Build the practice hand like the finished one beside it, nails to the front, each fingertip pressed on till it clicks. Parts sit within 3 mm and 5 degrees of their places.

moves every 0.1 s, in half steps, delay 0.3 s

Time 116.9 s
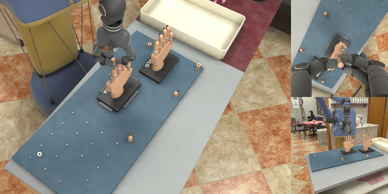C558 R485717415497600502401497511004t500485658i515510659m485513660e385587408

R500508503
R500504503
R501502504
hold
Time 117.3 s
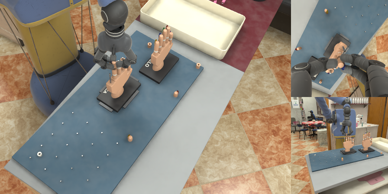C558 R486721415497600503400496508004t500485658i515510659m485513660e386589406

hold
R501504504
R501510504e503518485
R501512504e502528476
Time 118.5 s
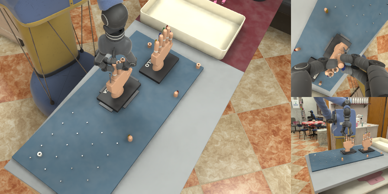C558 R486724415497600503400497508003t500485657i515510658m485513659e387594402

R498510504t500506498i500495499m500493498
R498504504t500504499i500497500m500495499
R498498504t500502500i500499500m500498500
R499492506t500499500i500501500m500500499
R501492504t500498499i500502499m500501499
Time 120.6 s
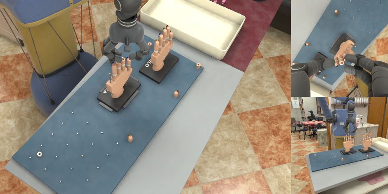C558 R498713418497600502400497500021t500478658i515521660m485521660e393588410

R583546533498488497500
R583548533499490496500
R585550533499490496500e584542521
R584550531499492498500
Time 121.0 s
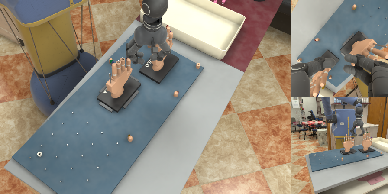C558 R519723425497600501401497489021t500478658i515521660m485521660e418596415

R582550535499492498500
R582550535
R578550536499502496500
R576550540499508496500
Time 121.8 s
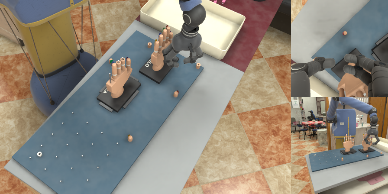C558 R553745439498600501401498486021t500478658i515521660m485521660e449613427

R564546551498524497500e561572534
R558542546499524498500e553582523
R543532533500518497500
R527518522499512498500
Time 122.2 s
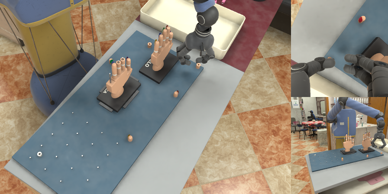C558 R570757452499600500400499506021t500478658i515521660m485521660e467630438

R511506512499506498500
hold
hold
hold
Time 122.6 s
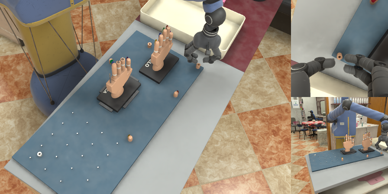C558 R577762457499600500401499516021t500478658i515521660m485521660e473638441

hold
R497498500
hold
hold
hold
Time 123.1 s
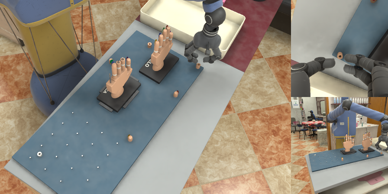C558 R577763457500600500401500516021t500478658i515521660m485521660e473639442

R499510498
R499522496
R499532496
R499534498
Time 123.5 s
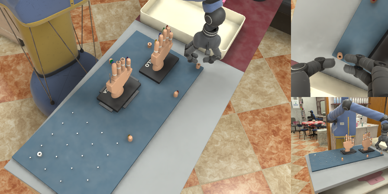C558 R577763457500600500401500516021t500478658i515521660m485521660e473639441

R498528501
R498518501t500503500i500496500m500496500e504532489
R498508501t500504500i500495500m500495500e502526489
R498504501i500495500m500495500e502516496
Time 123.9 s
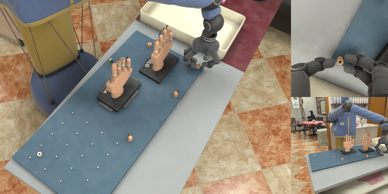C558 R577771456500600500401500516021t500478658i515521660m485521660e475644440

Rt500503501i500495500m500495500e502506499
R498498501t500503501i500495500m500495500
Rt500503500i500495500m500495500
Rt500499500i500495500m500500499
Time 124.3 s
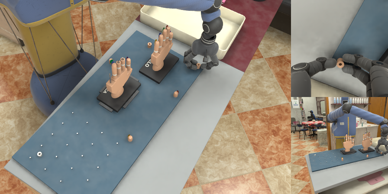C558 R577773456500600500401500516012t500482658i515516660m485516660e475647439

Ri500495500m500500499
Rt500501499i500500499m500498499
R498494501t500504498i500500499m500497499
R496480501
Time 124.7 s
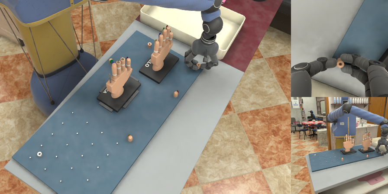C558 R577772456500600500401500516008t500482659i515511660m485514661e475647439

R489464496502498499500
R474446482502494499500t500502499m500497499
R455434467500490500500
R437432457500486500500
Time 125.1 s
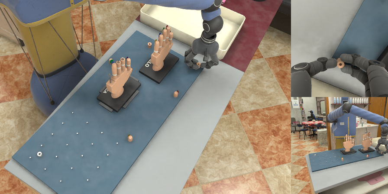C558 R577770456500600500401500516006t500484658i515511660m485514660e474646439

R431438452500484500500
R428442449501484502500i500498499e436444456
R427444450501484502500t500503499m500496498
R425446451500486503500
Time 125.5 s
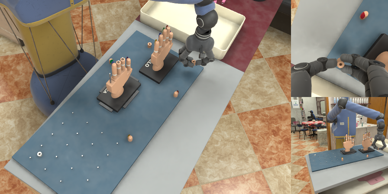C558 R567757448501600500400501507006t500484658i515511660m485514660e465635431

R424446453500488503500
R423446455
R420446458
R420446461e425460467
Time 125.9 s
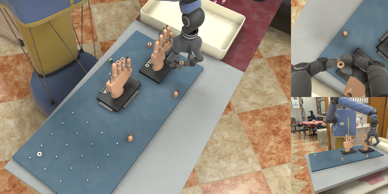C558 R551745436501600500400501496005t500484658i515510660m485514660e449622420

R419444463501504502500e423458471
R419446466501506502500
R419446466500506503500
R418446465500506503500
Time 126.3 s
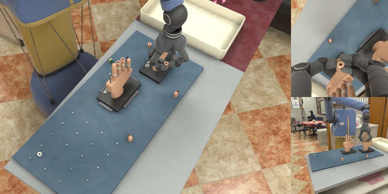C558 R531732426501600500400501495005t500484658i515510660m485514660e426609409

R419448466500508503500
R416448466500508503500
R415450467501508502500e412474487
R411456470500508500500
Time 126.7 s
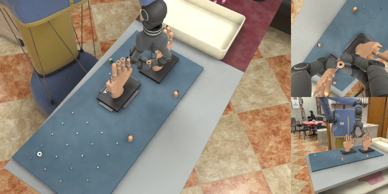C558 R515722418501600500400501499005t500484658i515510660m485514660e412604405

R409468474498508501500
R414490483500510503500
R425512494500514503500
R449524506500512503500
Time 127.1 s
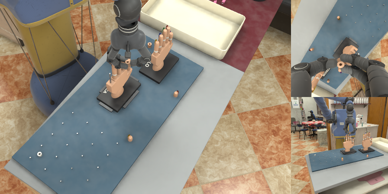C558 R496713411502600500400502505005t500484658i515510660m485514660e391598401

R471522512501508502500e483510488
R490514510501506502500
hold
R501498504
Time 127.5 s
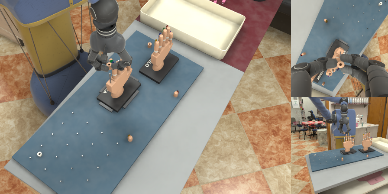C558 R481716409501600500401501514005t500484658i515510660m485514660e376599396

hold
hold
hold
hold
R502498506
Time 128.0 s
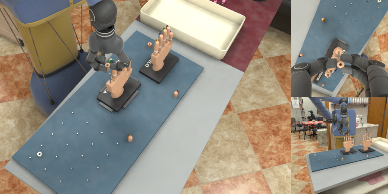C558 R480717410500600500401500516005t500484658i515510660m485514660e376599395

hold
hold
hold
R506512501504500505500
R510526500506498508500
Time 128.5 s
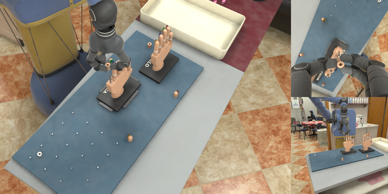C558 R481717410500600500401500516005t500484658i515510660m485514660e376599395

R508530501506498508500
R504526502
R500520503
R498518504
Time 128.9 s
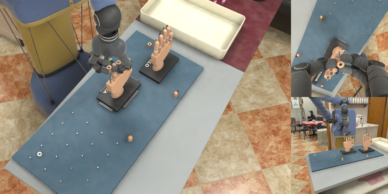C558 R482721410496600503401496515005t500484658i515510660m485514660e380601395

R500524503
R502534503
R502540503e510524487
R500540503e509522488
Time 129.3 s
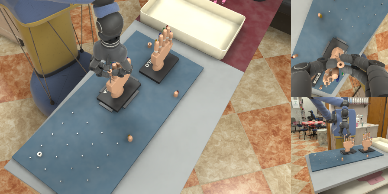C558 R482727410496600504401495515005t500484658i515510660m485514660e383605392

R500534503e507522487
R501528504t500501500m500497499e507520487
R501516504i500499500m500499500e504514492
R500504503t500499500i500501500m500501500e501508494
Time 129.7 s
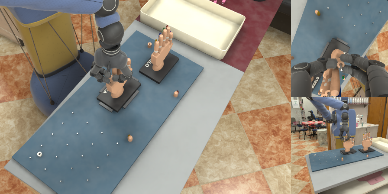C558 R482735410495600504401495515005t500484658i515510660m485514660e385608391

Rt500498500i500502500m500502500e499506496
Rt500496500i500504500m500503500
Rt500496500i500505500m500504500
Rt500495499i500509500m500506499
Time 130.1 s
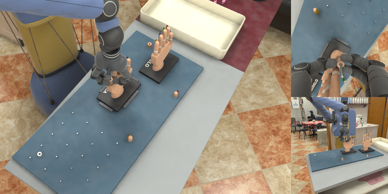C558 R482739410495600504401495515007t500483659i515511660m485515661e386611389

Rt500497500m500504499
hold
Rt500501500i500501500m500499500
R500486503t500501500m500499500
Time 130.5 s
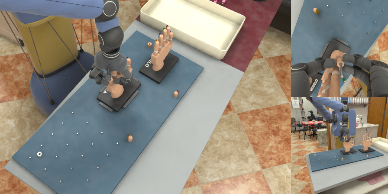C558 R482739410496600504401495515018t500478658i515518660m485520660e386611389

R500468503502502499500
R502450503
R501442504
R497444500e489472518
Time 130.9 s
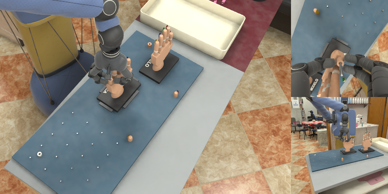C558 R482737410496600504401495515019t500478658i515521660m485520660e385610389

R492450493
R476470475498496501500
R455496454498492501500
R440520440499488498500
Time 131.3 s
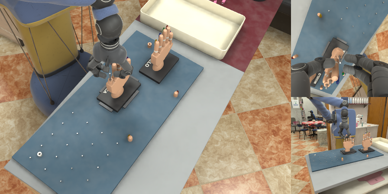C558 R481724409496600505401496516019t500478659i515520660m485520660e380603393

R433536438499484498500e437520477
R430544438497482500500e441522479
R431544439497482500500e441528479
R430546441497482500500e432554464
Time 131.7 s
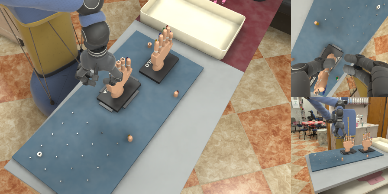C558 R471726398497600504400496509019t500478659i515520660m485520660e371605391

R430546441497482500500e430564461
R427550437497482500500e433554471
R428548439497482500500e438540485
R431546442497482500500e437546483
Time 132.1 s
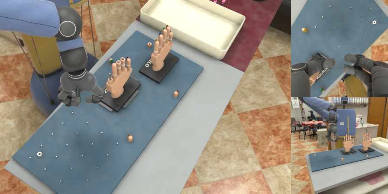C558 R454738382498600503400498493019t500478659i515520660m485520660e353615383

R431546442497482500500e429568476
R431546439499482498500
R430548438499482498500
R434544443497482500500
